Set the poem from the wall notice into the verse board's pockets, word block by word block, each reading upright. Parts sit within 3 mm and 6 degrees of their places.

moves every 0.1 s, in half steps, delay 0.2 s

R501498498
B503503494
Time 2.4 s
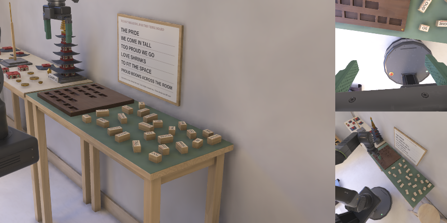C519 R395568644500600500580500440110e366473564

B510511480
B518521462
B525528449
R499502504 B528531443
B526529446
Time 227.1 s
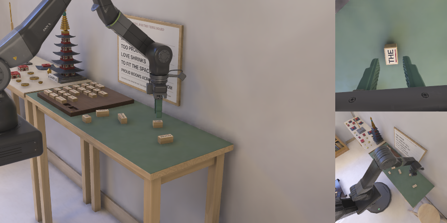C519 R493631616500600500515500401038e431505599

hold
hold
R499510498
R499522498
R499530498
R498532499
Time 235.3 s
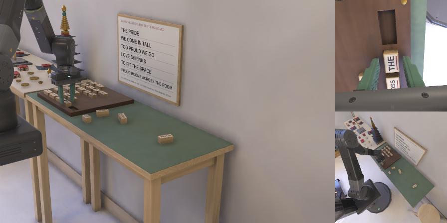C519 R397634659499600500423499436038e374493624

R593482429500470500500
R602488421500464500500
R603492419498462499500
R602494421499462498500
R604494422501462498500
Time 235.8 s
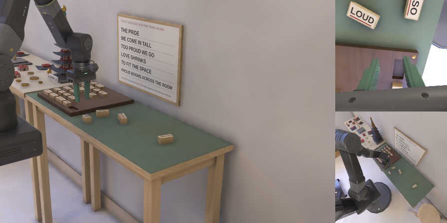C519 R418628642498600500440499420038e387487612

R604494422501462498500
R603498419499462498500
R602500421499462498500
R604500422500462500500
R604502422500462500500
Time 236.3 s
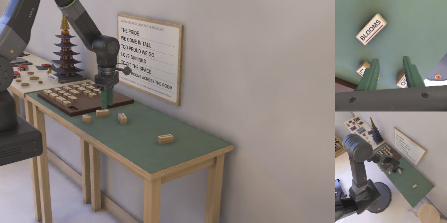C519 R447626621499600500472500404038e404488601

R602504421499462498500
R602504421499462498500
R602506421499462498500
R598508427499464498500
R590508433499464498500
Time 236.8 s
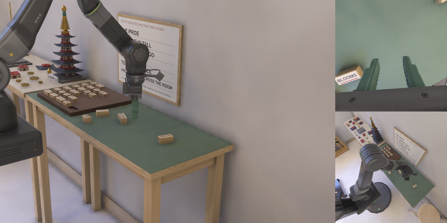C519 R475627600499600501508501400038e422493590

R575508443501466498500
R557508456500472500500
R537508471498480499500
R522506483499488498500
R506504493501494498500
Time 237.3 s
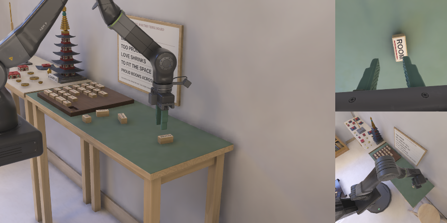C519 R498630582499600501540501408038e436502581

hold
hold
hold
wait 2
R497496503
hold
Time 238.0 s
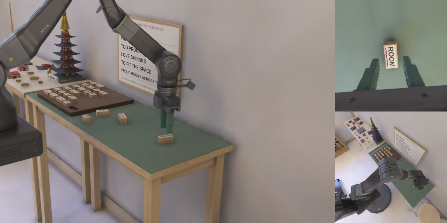C519 R501631580500600500545501411038e438504580

hold
hold
R496510499
R496522499
R498530499
R498530499
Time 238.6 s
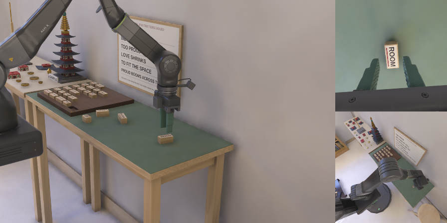C519 R501632580500600500545500411038e438504580

R498524499
R498514499
hold
hold
R498500501500500500472
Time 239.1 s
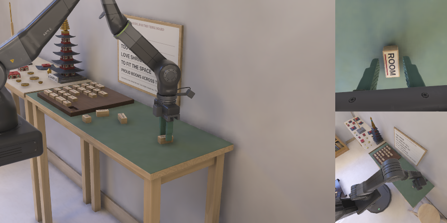C519 R501639580500600500545501411038e442508581

hold
hold
hold
hold
hold
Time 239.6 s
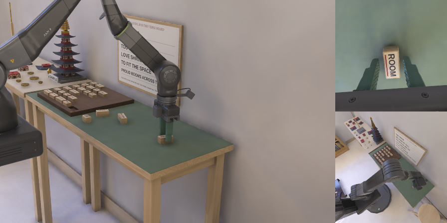C519 R501639580500600500545501411038e442509581

hold
hold
R498486499
R496472501
R480454511
R464446525
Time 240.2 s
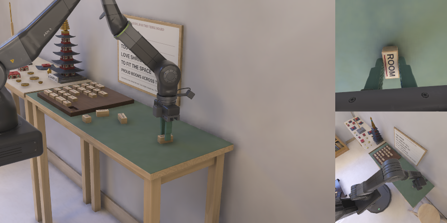C519 R501638580500600501545501411023e441508581

R437454544498492499500
R414470560500482500500
R403482568500466500500
R401488567500454500500
R401492569499448502500
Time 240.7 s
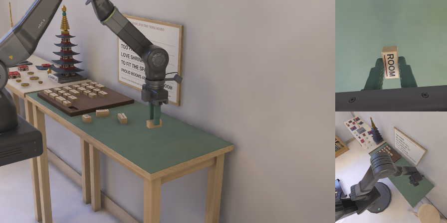C519 R488627590500600500551500414023e429497585

R401494569501444502500
R401496569502442501500
R401496567500444500500
R403498570500444500500
R403500570502444501500
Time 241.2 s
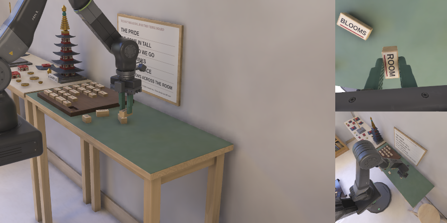C519 R461625609500600500586500449023e412489594

R401500567501444502500
R401502567501444502500
R403504570500442500500
R403506568500442500500
R408508565501444502500
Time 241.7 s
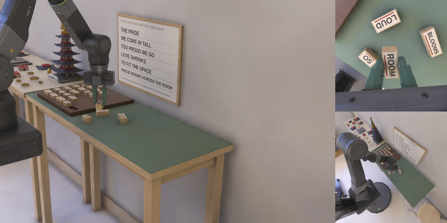C519 R434626628500600500600500500023e396486604

R414508560501446502500
R429510550502450501500
R445510538502456501500
R466510525501470502500
R482510513499482502500
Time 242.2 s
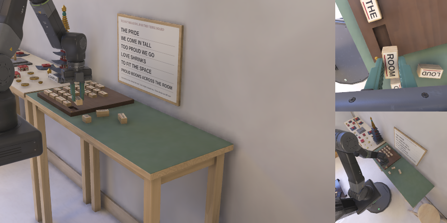C519 R410628645501600500586500551023e381487614

R493506504500492500500
hold
hold
hold
hold
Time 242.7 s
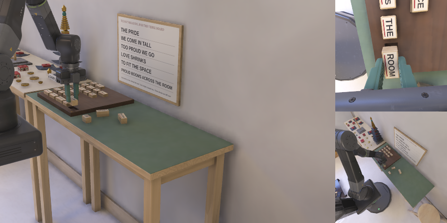C519 R404630648500600500577500564023e378488617

hold
R502500499
R503500497
hold
R499498498
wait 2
R501504498
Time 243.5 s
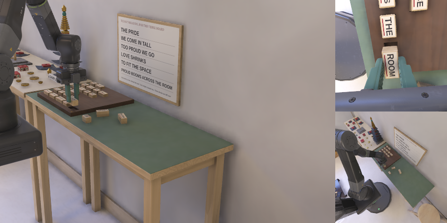C519 R405630648500600500577500564023e379488617

R501508498
R500510500
R500508500499500502500
R500508500
R501510498
R501510498
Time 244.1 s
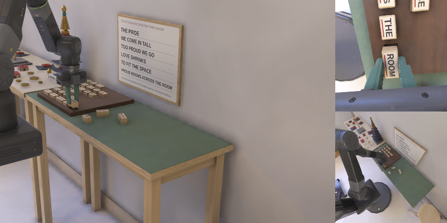C519 R405632648499600500577501564023e379490619

R499508498
R499508498
R499510498
R501510498
R501510498
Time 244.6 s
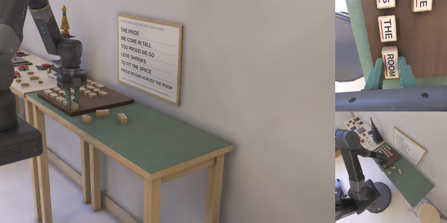C519 R405635649499600500577501564023e380492621

hold
hold
hold
R499498498500498500515
hold
hold
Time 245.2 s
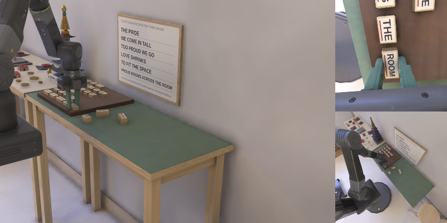C519 R405637649499600500577501564023e381493623

hold
hold
hold
R501500498
hold
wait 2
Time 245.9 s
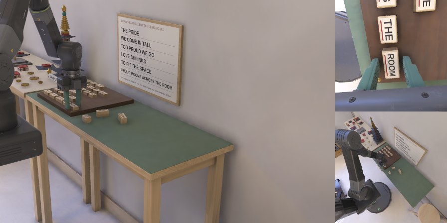C519 R405637648499600499576501565038e381493623

R501488498
R499476498
R499458498
R497442497500502500540
R492424491502510501540
R487412488500520500540
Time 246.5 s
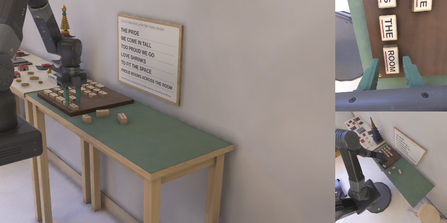C519 R405632648499600499576501565038e380490619

R480410482500536500540
R474414476501550498540
R467422470500558500538
R463430469500560500500
R467446472500556500500
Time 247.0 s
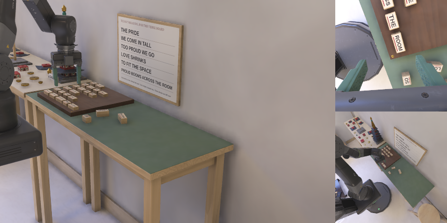C519 R400609645500600501591500542090e371477597

R472462475499548502500
R480476482498534501500
R489486488498520499500
R495494494500510500500
R499498498
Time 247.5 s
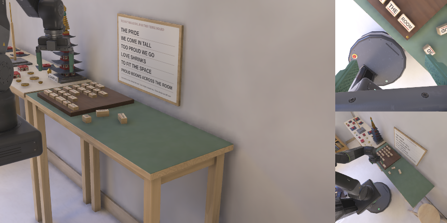C519 R392596638500600500600500496110e365471578

hold
hold
hold
hold
hold
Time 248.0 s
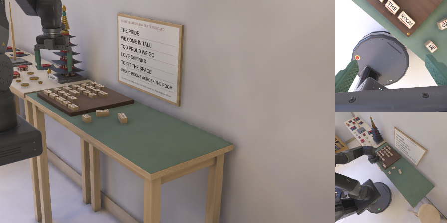C519 R392595637500600500600500491110e365471577

hold
hold
hold
hold
hold
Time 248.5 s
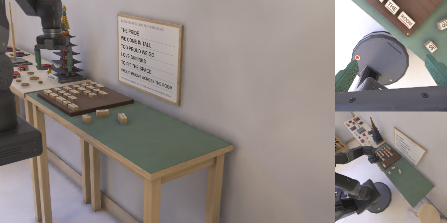C519 R392595637500600500600500491110e365471577

done
